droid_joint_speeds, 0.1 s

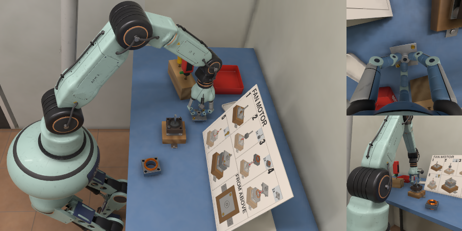R joints -29 23 100 -9 49 -116, 419 229 32, 0 -3 -100, -86 51 -2, 15, tips 0 -15 147, 15 9 146, -12 6 146. Torso joints 198. Base. Camera 356 -683 998, -3 67 -74, 99 12 7

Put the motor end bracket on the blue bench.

[0.00, 0.00, 0.00, 0.00, 0.00, 0.00, 1.00, 0.000, 0.000, 0.000, 0.000, 0.000, 0.000, 0.000, 0.000, 0.000, 0.000, 0.000, 0.000, 0.00]
